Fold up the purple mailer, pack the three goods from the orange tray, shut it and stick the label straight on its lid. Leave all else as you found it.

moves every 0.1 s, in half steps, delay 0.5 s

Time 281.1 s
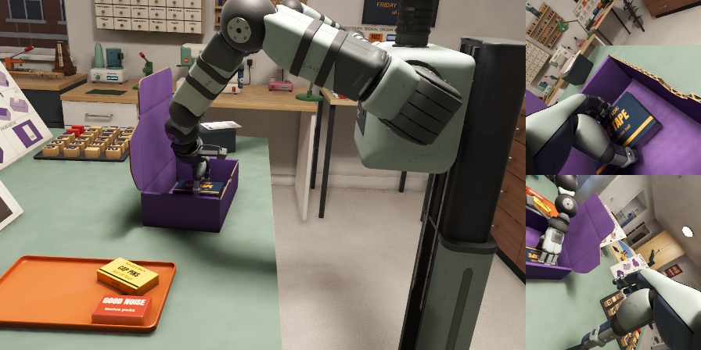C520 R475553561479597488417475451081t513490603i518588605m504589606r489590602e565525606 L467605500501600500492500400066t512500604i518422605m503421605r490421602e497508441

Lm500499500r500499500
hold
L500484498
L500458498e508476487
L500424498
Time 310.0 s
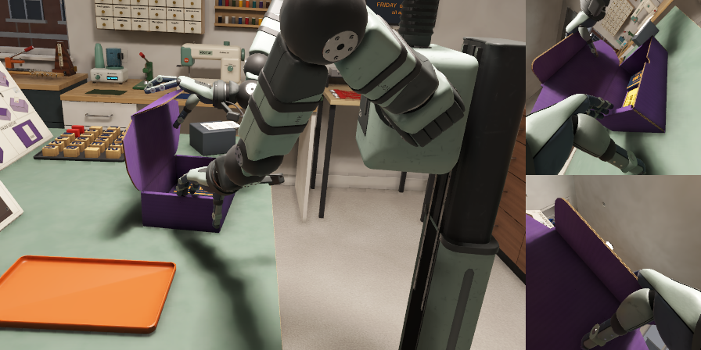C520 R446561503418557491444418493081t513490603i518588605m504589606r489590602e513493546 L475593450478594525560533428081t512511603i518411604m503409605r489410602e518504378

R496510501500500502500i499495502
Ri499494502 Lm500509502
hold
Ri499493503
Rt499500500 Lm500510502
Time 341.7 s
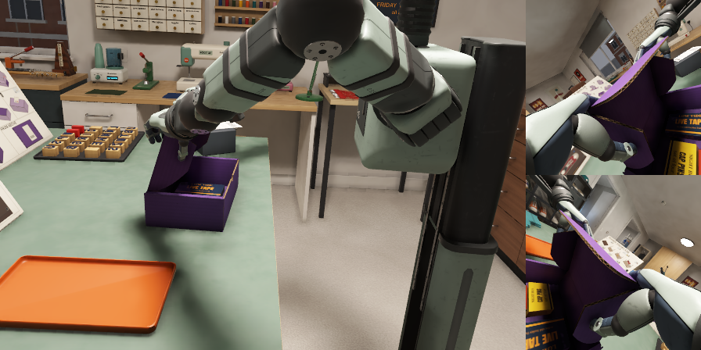C520 R462571514479586454426455450052t513508605i517573605m503571605r489572603e532496582 L459568465485587548568544441051t513492605i518428605m503429605r489427603e518504378

R524526499501500524500i501498500 L526526500501500522500
R527530498500500528500t500500499 L528530500500500528500t501500500
R527532498500500528500 L527532498502498531500t501500501
R524532499502500531500t500501500i500498500 L525532497502498529500i500502501
R522534501502500531500 L523534497502500529500t500499501
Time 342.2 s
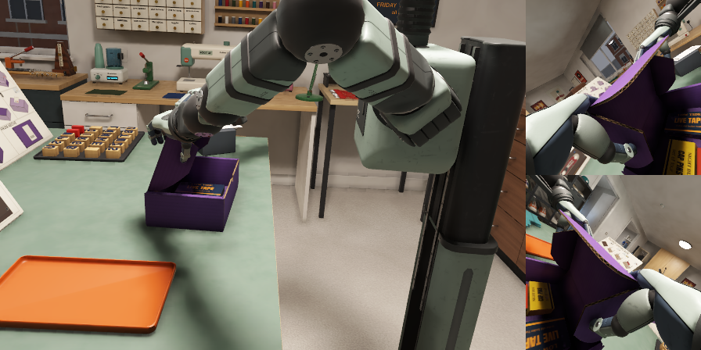C520 R463572514477586455427454450052t513507605i517572605m503571605r489572603e532498583 L460569466483586548566547441052t513493604i518428605m503429605r489427603e518506377

R518534500502500531500 L519534494500500530500
R514528502501500524500 L513528494500498526500i500503500
R508514501500500514500i500498501
R504504501
hold
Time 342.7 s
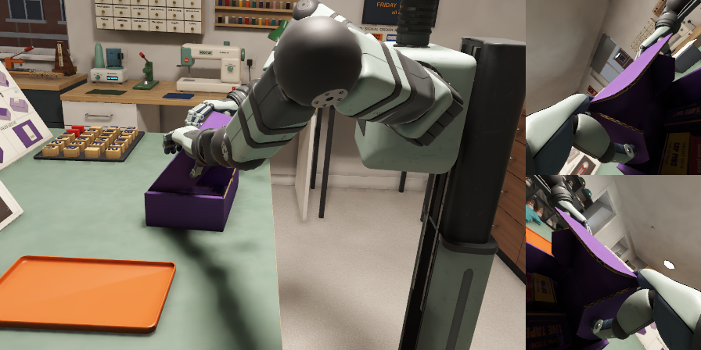C520 R469579514456578456441437449053t513506604i518572605m503571605r489572603e530512589 L466576465462578550553562442053t513494605i518427606m503429605r489427603e517519372

Ri500498500 L502500500
Rt501502501 Lt500498499i500503499
L499490494t500503499i500497499m500494500r500495500
Ri499498499 L493466479t500508499i500492499m500491500r500492500
L483440479498500498500t501513500i500487500m500488500r500489500
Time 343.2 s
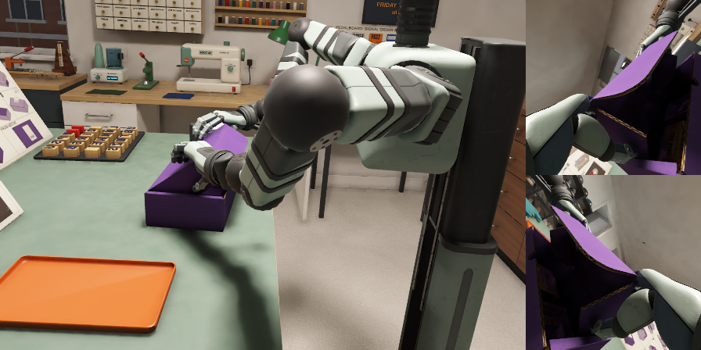C520 R471583514445571456450430449053t513506604i518572606m503571605r489572603e529520591 L468581464451572550544570443053t513494605i518428606m503429605r489427603e516526371

Rt500502500 L470420498491498489500t501513499i500487500m500488500r500489499
Ri500497500 L463426521481496475500t500510499i500490499m500490500r500490499
Rt501502499 L465458532469492460500
L469490534460486450500m500497500e475372612
L471506532457484446500
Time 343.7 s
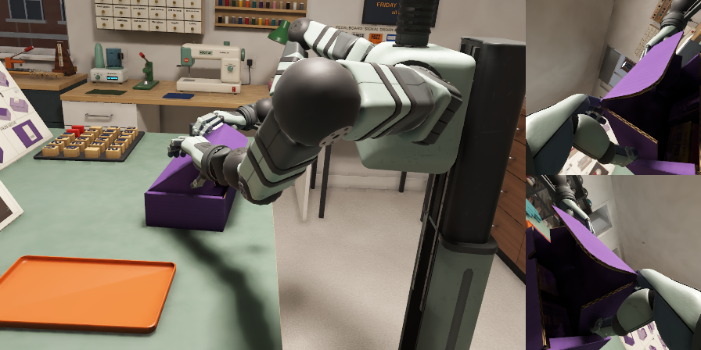C520 R470583514445571456450430449052t513507605i517572605m503571605r489572603e529520591 L466574462452572550544569443068t513501604i518421605m503421605r489420603e520521369

L472512530457482444500i500499500
Ri501496500 L472514529457482444500
L472516529457484444500
L472518529457484444500
L474520529459486446500
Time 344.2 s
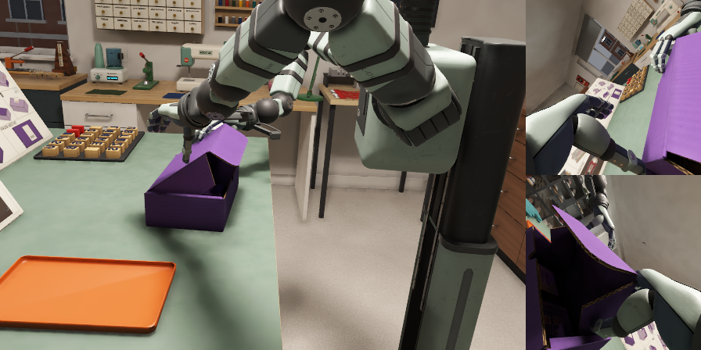C520 R470583514445571456450430449052t513507604i517572605m503571605r489572603e529520591 L457566468479595523568531433081t513511603i518411604m503411605r489410602e517491390

L476522529463486449500
L480526530464488453500
L486534532469490462500
Ri500495500 L495540536478492471500
L506540531488496484500
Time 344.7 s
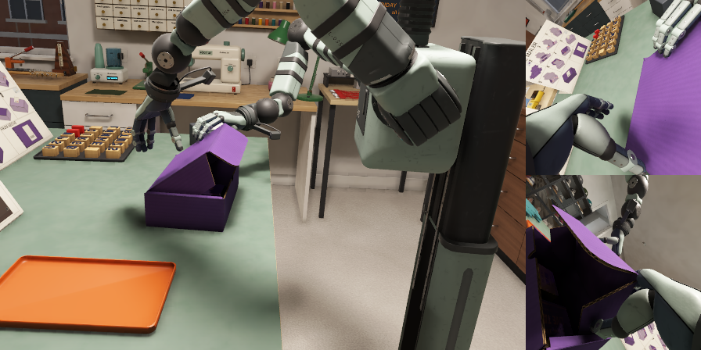C520 R470583514445571456450430449052t513507604i518572605m503571605r489572603e529520591 L451571474528595485578468445081t513511603i518411604m503411605r489410602e507487427

L511538524
L514532516
Ri499495501 L517526512500500500500
L519514507
Rt501502501 L518504500
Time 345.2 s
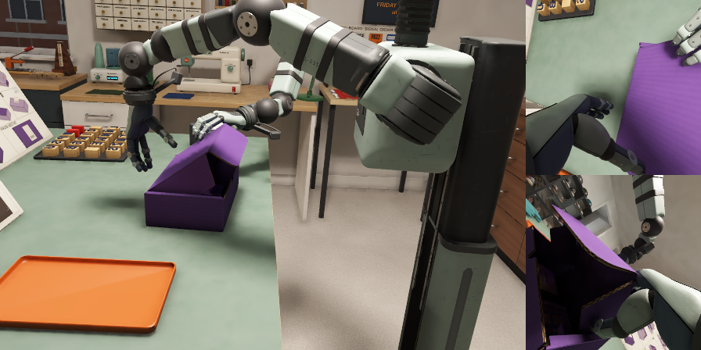C520 R470583514445571456450430449052t513507604i518572605m503571605r489572603e529520591 L449580483558575468566434464081t513511603i518411604m503411605r489410602e501510456

Ri500495500
L507498495
hold
Ri500495499
L502498498
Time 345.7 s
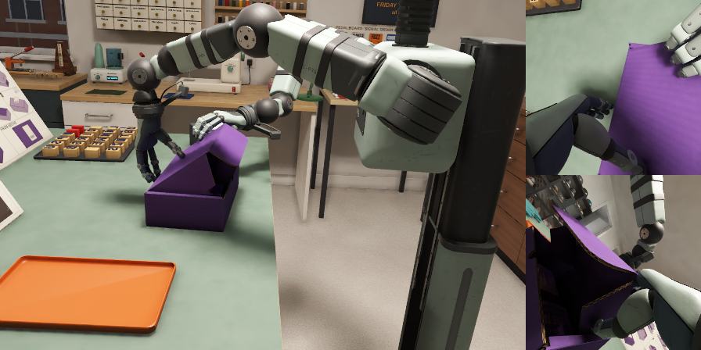C520 R471583514445571456450430449052t513507604i517572606m503571605r489572603e529520591 L452585486558575468566434464081t513511603i518411604m503411605r489410602e501511457

Rt500499500i500497500m500502500r500502500 Li500501500
R506484517502498498500t500495500i500501500m500506500r500505500
R514456546506496497500t500491500i500506501m500509500r500508500
R530442548517486492500t501487499i500511500m500511500r500510500e589424526
R547446523528474484500t500488499i500514500m500511500r500511500e579400500 Lt500499500
R559456500538466475500t500490498i500511498m500510499r500510499e555384465
R560460492544464474500i500507499
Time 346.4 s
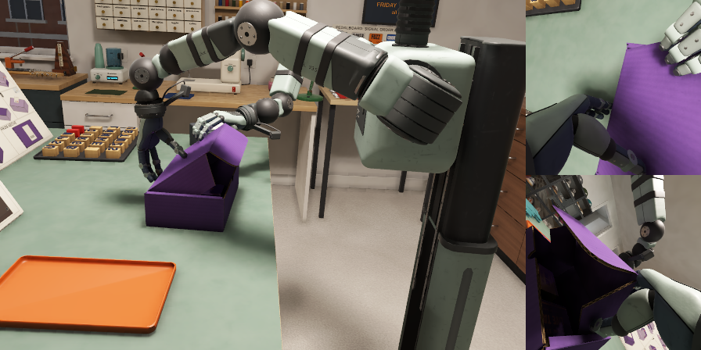C520 R471583514446572456450430448053t513507605i517572605m503572605r489573603e530519592 L453585486558575468566434464081t513511603i518411604m503411605r489410602e501510457

R560464492544464474500m500503500
R562464492544464474500 Lt501499501
R562464490544466474500e528424427
R559466482542464473500e518438428 Lt501498501
R546480458535468477500
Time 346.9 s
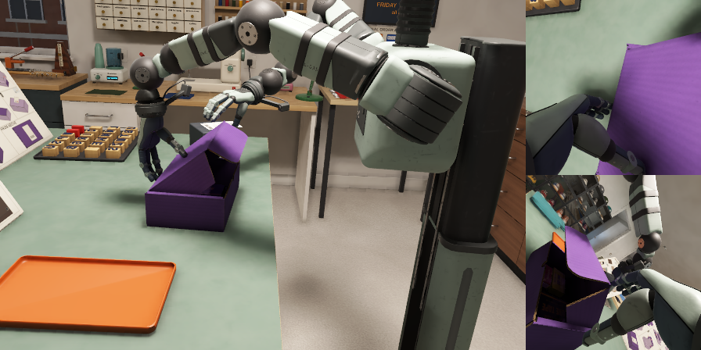C520 R481571522464586464455450426081t513491604i517587605m503588605r489588602e549493589 L453585486558575468566434464081t512511603i518411604m503411605r489410602e501511457

R526498429529476482500
R504516408518486488500
R489526402507494495500
R488522426
R495510465
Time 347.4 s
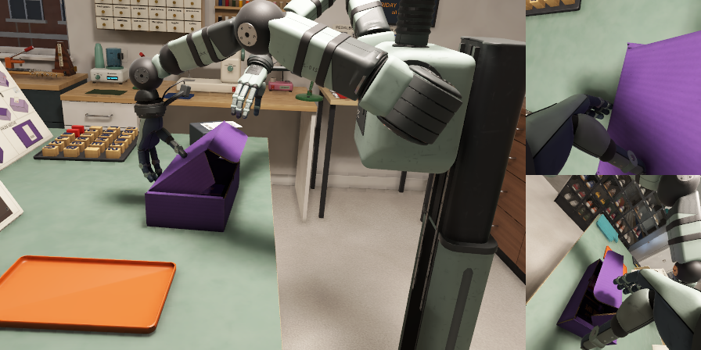C520 R497562520493600493476492403081t513489603i517589604m503589605r489590602e555473569 L453585486558575468566434464081t512511603i518411604m503411605r489410602e501511457

R501500492
hold
hold
hold
hold
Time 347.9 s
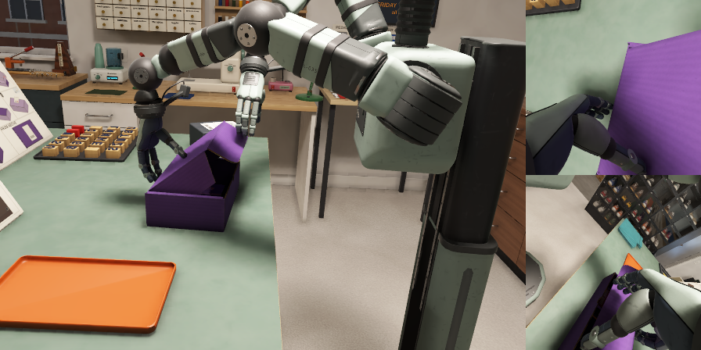C520 R497567499501600504485504401081t513489603i517589604m503589605r489590602e541471554 L452585486558575468565433464081t513511603i518411604m503411605r489410602e501511457

hold
hold
hold
hold
hold
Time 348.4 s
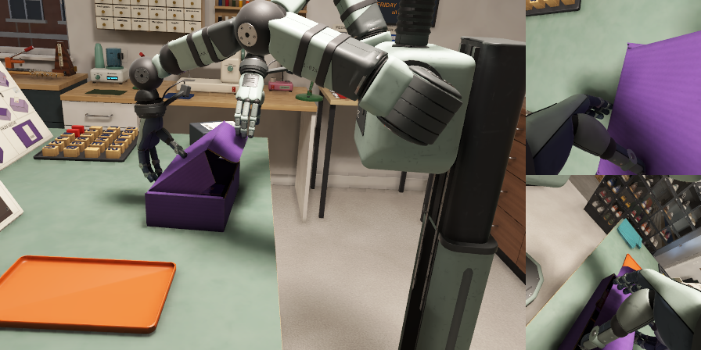C520 R497567499501600503485504401081t513489603i517589604m503589605r489590602e541471554 L453585486558575468566434464081t513511603i518411604m503411605r489410602e501511457

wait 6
Lt500498500
hold
hold
hold
Lt501498501
Lt501498501
Lt501497501
hold
hold
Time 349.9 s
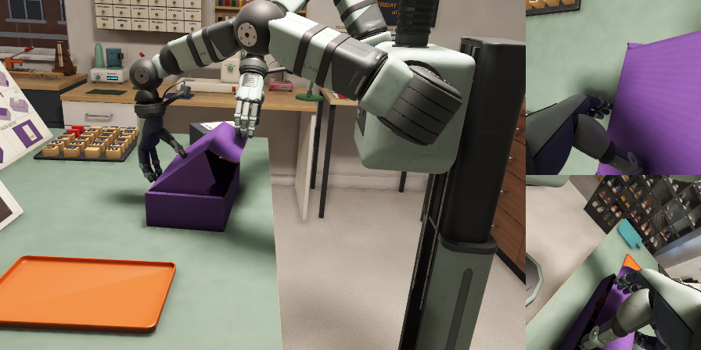C520 R497567499501600503485503401081t513489603i517589604m503589605r489590602e541471554 L453585486558575468566434464081t513510603i518411604m503411605r489410602e501511457

Lt501497500
Lt502496501
hold
Lt502496501
hold
hold
Lt501497500
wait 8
R494512499500498500500 Lt502497501
R486526500
R488532498500498500500 Lt502498501
R496528497
R502526498
R502526498r500501501
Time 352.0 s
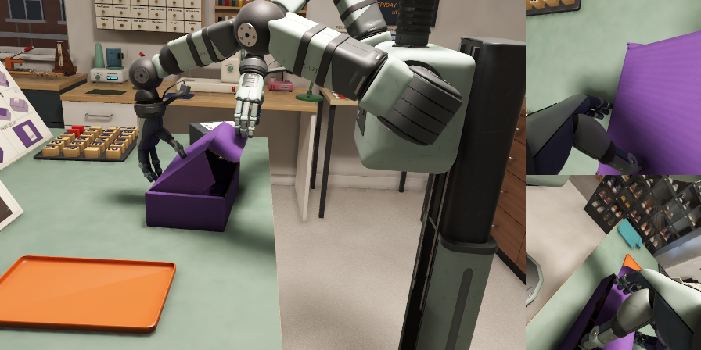C520 R497567499500600503485503401081t513489603i517589604m503589605r489590602e540472554 L453585486558575468565433464081t513508603i518411604m503411605r489410602e501511457

R500526500
R494526499
R490524499501500504500
R486520500501500508500r498498500 L502500498t500499500
R482514500502500514500
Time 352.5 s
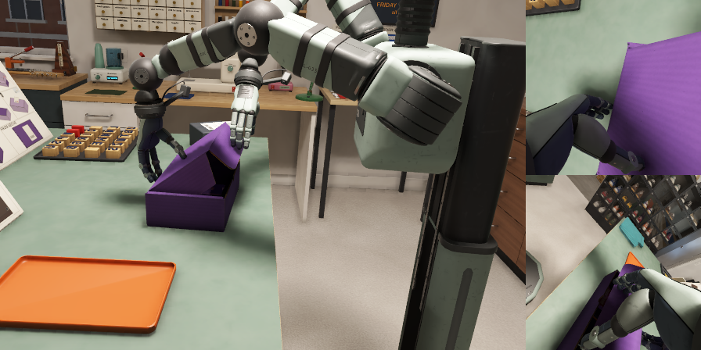C520 R495575500500600503486503401081t513489603i517589604m503589605r490590601e534475553 L453585486558575468566434464081t514507603i518411604m503411605r489410602e501511457

R482510500504500517500
R488504498r497498501
R496500499501502504500r497498501 Lt500499500
R498500500
hold
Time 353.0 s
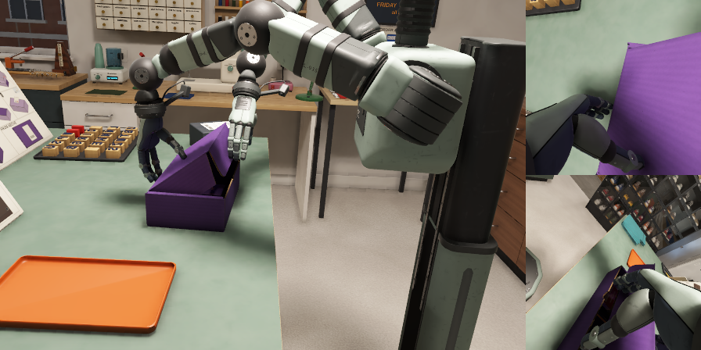C520 R492581500496600503487503401081t513489603i517589604m503589605r491592602e529478552 L453585486558575468566434464081t514506603i518411604m503411605r489410602e501511457

hold
Rr497497501
hold
hold
hold
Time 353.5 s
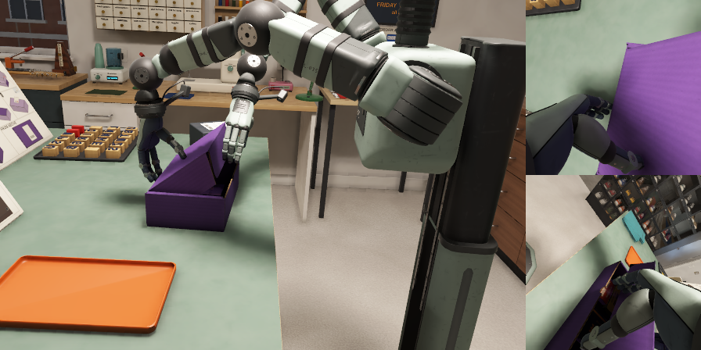C520 R490582500490599505487503401081t513489603i517589604m503589605r490591602e529478551 L453585486558575468566434464081t513506603i518411604m503411605r489410602e501511457

Rr497497500
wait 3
Lt500499500
hold
Rr498498501
hold
hold
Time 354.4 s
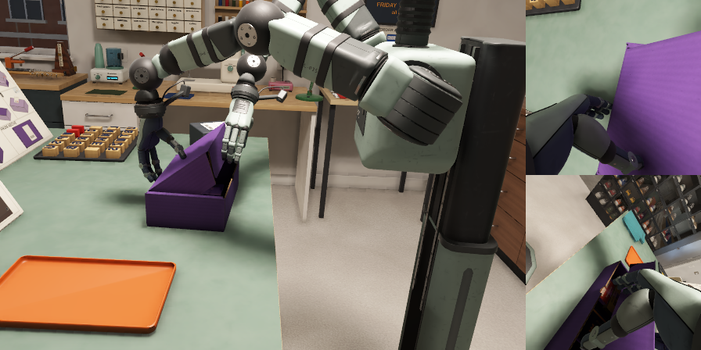C520 R490582500490599505487503401081t513489603i517589604m503589605r489590602e529478551 L453585486558575468566434464081t513507603i518411604m503411605r489410602e501511457

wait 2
Rr498499501 Li500501500
Lt499499501i500502500
Li500503501
Li500505502
Lt500499500i500505502
Li500506502
Li500507501
hold
Li500507501
Li500507502
Li500508502
Li500509502
Li500510502
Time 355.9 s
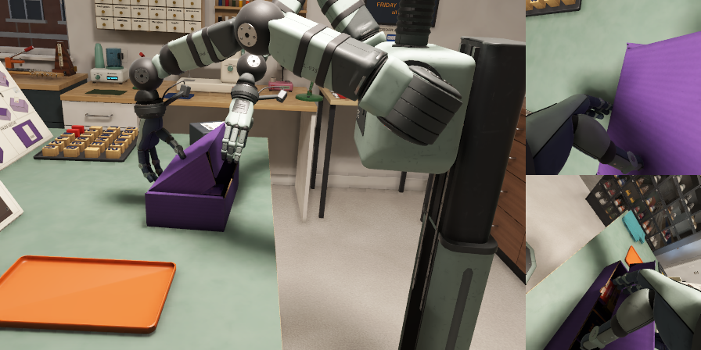C520 R489582500490599505487503401081t513489603i517589604m503589605r489590603e529478551 L452585486558575468566434464081t513507603i518414605m503411605r489410602e501511457

Li500511502
Rr499499500 Lt500500501i500510502
Lt500503501
Lt500504500
Rr498500500
Li501506501
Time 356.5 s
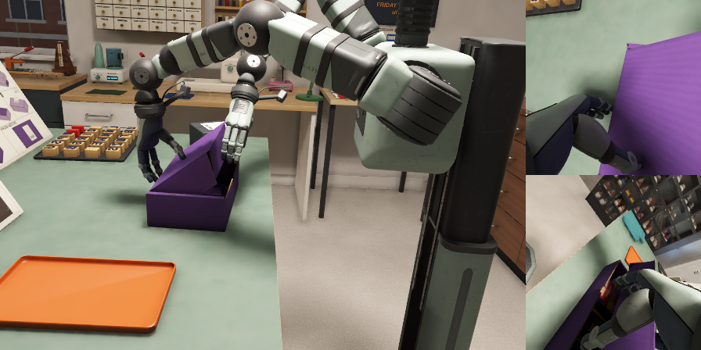C520 R489582500490599505487503401081t513489603i517589604m503589605r489590603e529478551 L452585486558575468566434464080t513506603i517417606m503411605r489410602e501511457

Lt500501500
hold
Li501505501
Rr498500500
hold
Li501505501
hold
R502498498500500500500r498501500 Li501504501
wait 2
Li501504500
Li501503500
hold
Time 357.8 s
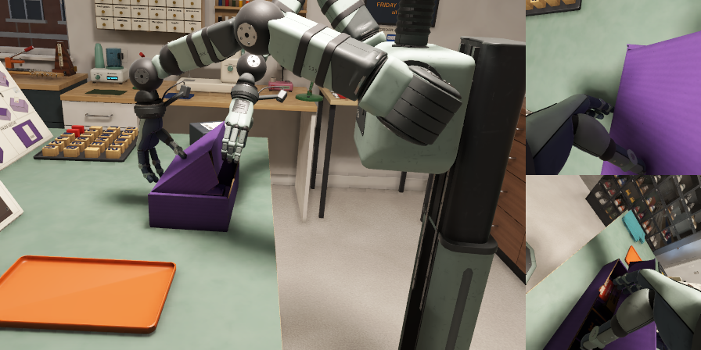C520 R489582500490599505486503401081t513489603i517589604m503589605r490590602e529478551 L452585486558575468566434464081t513510603i517419606m503411605r489410602e501511457

Li501504501
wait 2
Li501504501
Li501503501
hold
Li501503500
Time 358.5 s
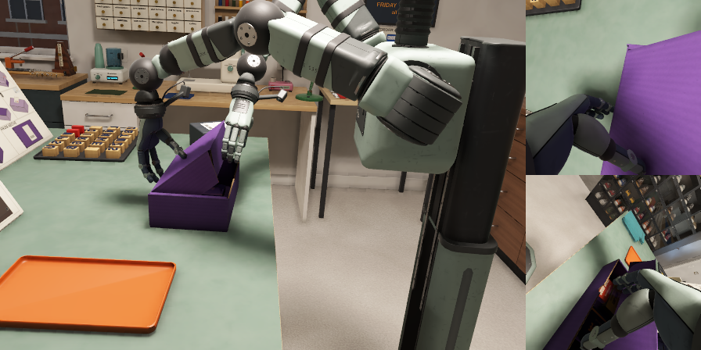C520 R490581500490599505487503401081t513489603i517589604m503589605r489590602e529478551 L453585486558575468566434464081t513510603i517419606m503411605r489410602e501511457

Li501503500
Li501502500
Li501503501
Li501504501
Li501504501
Rr498501499 Li501503500
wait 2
Li501505501
Li501505502
Li501506502
Rr499500500 Li501505501
Rr499500501 Li501504500
Li501502500
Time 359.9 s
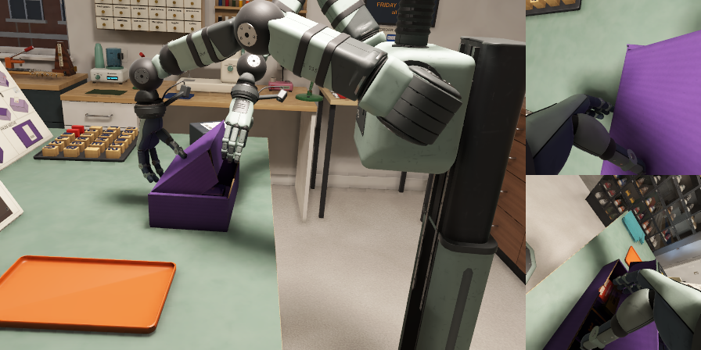C520 R490581500490599505487503401081t513489603i517589604m503589605r489590601e529478551 L453585486558575468566434464081t513511603i517418606m503411605r489410602e501511457

hold
hold
hold
Li501504501
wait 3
Li501503500
hold
Li500503501
Li500505501
hold
R502502498 L504500497i501503500
R504506501500496500500 L509500491503494504500i501503501
R508512503500494500500 L514500488505490509500i501504501
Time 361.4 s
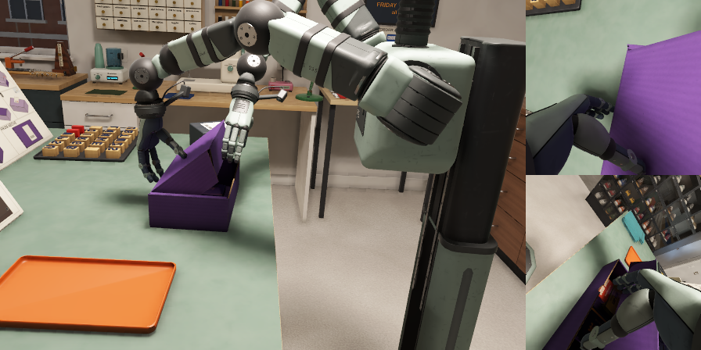C520 R490581500490599504487503401081t513489603i517589604m503589605r490590602e529478551 L453585486558575468566434464081t513511603i517419606m503411605r489410602e501511457

R510518501r498499500 L513502490506494513500i500505501
R510522499 L513504492508498517500i500503500
R508524499r498498500 L513506494510500517500
R506522499 L513506496510500517500
R506522499r498498500 L511506495510500517500
R508520499 L511508493509500519500t499498501e504478470
R508514499 L511508493509500519500
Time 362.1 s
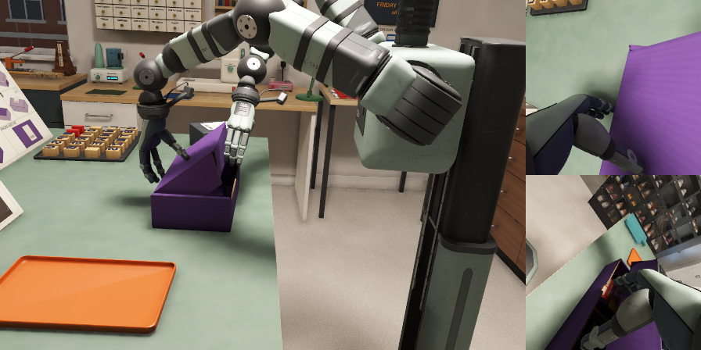C520 R491584500489599504490503401081t513489603i517589604m503589605r490591602e527480552 L454586485554580473572440465081t513511603i518420606m503411605r489410602e501504450

R510506497 L513510494510500517500
R514500498 L511510493508500515500t498497501
R519494496r498500501 L511512493506500513500t499496501i500502501
R525488497500500500500 L509510493507502511500t498496501
R527480498r498501500 L507508495505502509500t498496501
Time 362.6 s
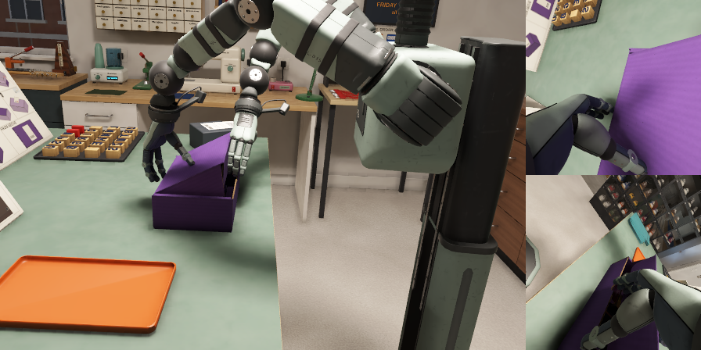C520 R493591501490599504490503401081t513489603i517589604m503589605r490590602e523483551 L455587485540589480580455461081t514512603i517420606m503411605r489410602e502497442

R527466498r498501500 L507506495
R522456499r501501500
R512448500r502501500 Lt497496501i500502500
R502452498 Lt497495501i501501500
R500470498
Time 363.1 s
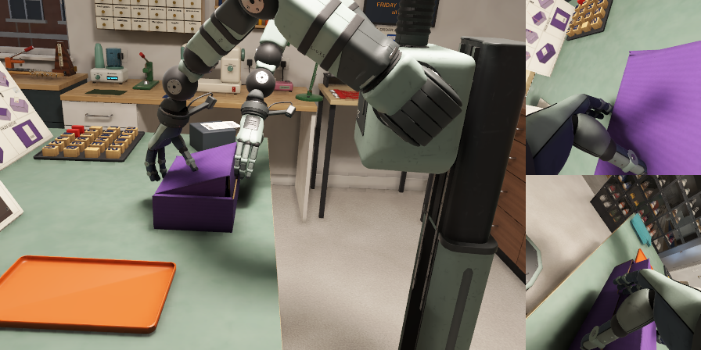C520 R498590501490599504490503401081t513489603i517589604m503589605r488589603e526480551 L456588484531594485584466459081t514512603i517420606m503411605r489410602e503495438

hold
hold
R500500498
hold
Lt497495501
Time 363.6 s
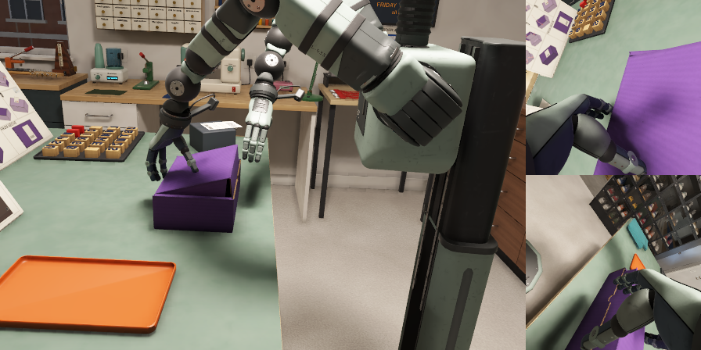C520 R500579500490599504490503401081t513489603i517589604m503589605r489590602e536474553 L456588484530594485585467458081t513511603i517419606m503411605r489410602e503495438

R501500496
hold
Lt497495501
hold
Lt498494501
Lt498495500
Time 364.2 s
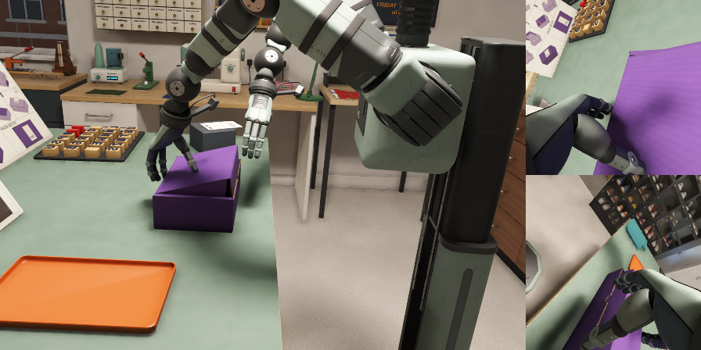C520 R500578500490599504490503401081t513489603i517589604m503589605r490590602e536474552 L456588484530594485585467458081t513511603i517419606m503411605r489410602e503495438

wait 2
Lt497496500
Lt499496501
Lt499497501
Lt500497501i500502500
L503504496
hold
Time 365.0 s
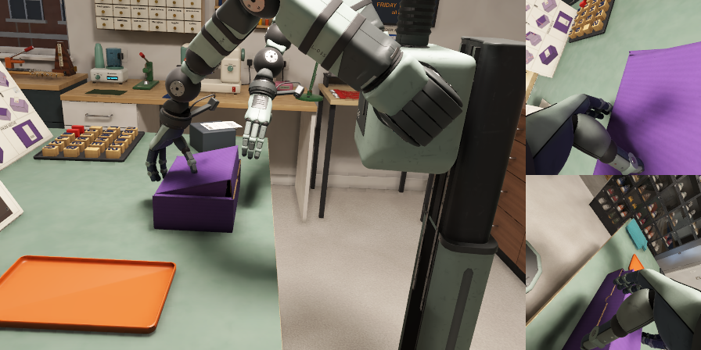C520 R500579500490599504490503401081t513489603i517589604m503589605r490590602e536474552 L456588484530594485585467458081t511508603i518419606m503411605r489410602e503495438

Lt501496501i500503501
Lt501497501
Li500504501
Li500502500
Lt501497500i500501500
Lt501497500i500501500
Li500502501
hold
Lt502498501
Li500502500
Li500501500
Li500499499
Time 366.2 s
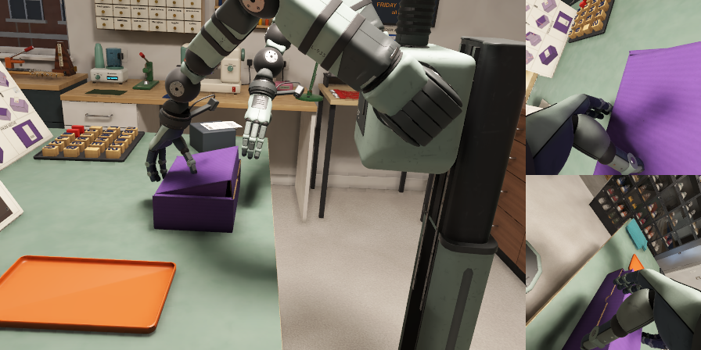C520 R500579500490599504490503401081t513489603i517589604m503589605r490590602e536474552 L456589484529594485585467458081t512508603i517419606m503411605r489410602e503495438

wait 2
Li500497500
Lt502498500i500494499
Li500494499
Li500496499
Lt502498501
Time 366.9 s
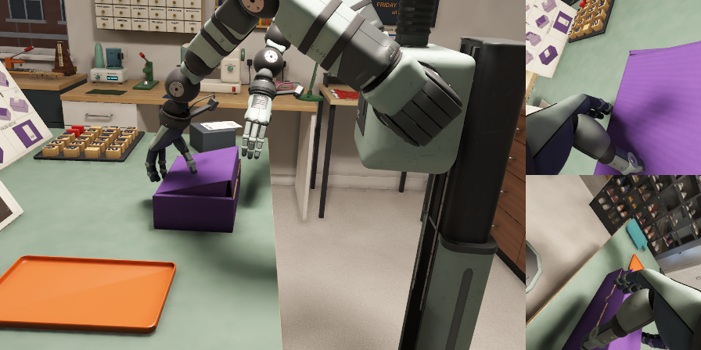C520 R500579500490599504490503401081t513489603i517589604m503589605r490590602e536474552 L456589484530594485584467458081t513508603i517416606m503411605r489410602e503495438

Li500499500
hold
hold
hold
Lt502498500
hold
hold
hold
hold
hold
Lt502498500
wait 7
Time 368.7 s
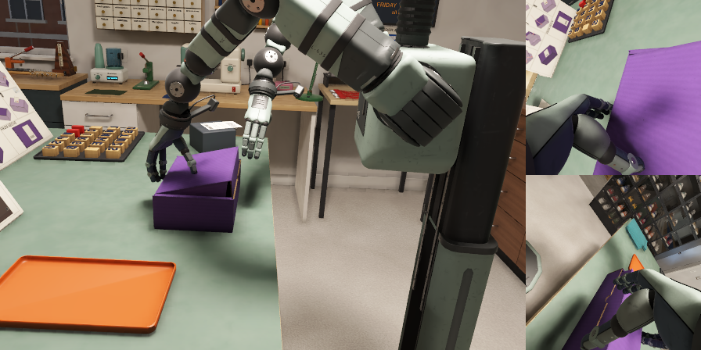C520 R500579500490599504490503401081t513489603i517589604m503589605r490590602e536474552 L456589484530594485584467458081t513508603i517412605m503411605r489410602e503495438

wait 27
R491502493494526501500
R482504487486552500500
R478506483482564500500
R480508483482564500500
R482514485484556500500
R485520488488546500500 Lt503498501
R493526493494528501500
R499528496
R500528500
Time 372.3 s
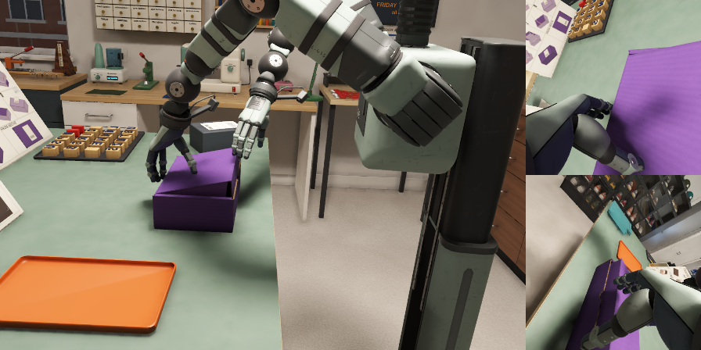C520 R496580497491600498455494411081t513489603i517589604m503589605r490590602e534475551 L456589484530594485584467458081t513508602i517412605m503411605r489410602e503495438

R502526502 Lt500499500
R502516500 Lt498503500
Lt497504500
hold
hold
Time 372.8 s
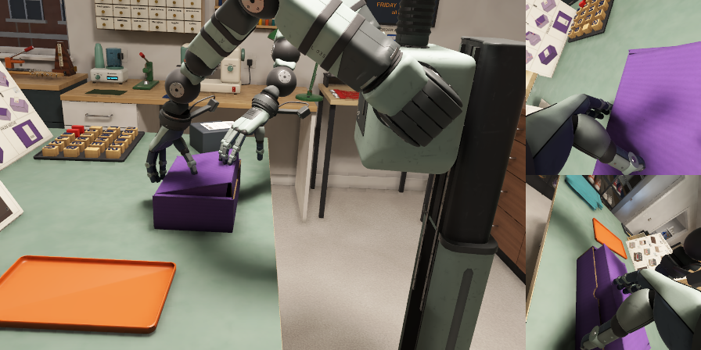C520 R493586495489599494433488427081t513489603i517589604m503589605r490590602e527479546 L456589484529594485584467458081t515507603i517412605m503411605r489410602e503495438

hold
Ri501500500
hold
hold
hold
hold
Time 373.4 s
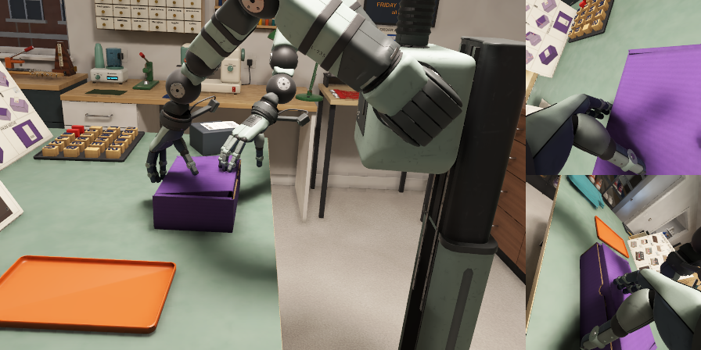C520 R493588495489599494433488427081t513489603i518589604m503590605r490590602e525480546 L456589484529595485585467458081t513510603i517412605m503411605r489410602e503495438

hold
R502506500 L498458482503504504500t500498501i500502501m500502500r500503500
R502510500 L497418459509508511500t500495501i500506501m500506500r500507500
R502512498i499500500m500499500 L514412427513514520500t500491501i500509501m500509500r500510500
R503512496500500500500 L535430402517522526500t500489501i500511500m500511500r500511500
R503512496 L547442389520524529500t500489500i500510499m500511500r500511500
R502510498 L545448387521524527500t500489500i500510500m500511500r500511500
R502510498 L540460382519524523500t500489500i500510500m500512500r500511500
R500510500 L532472379515524520500t500489500i500510500m500512500r500512500e585542346
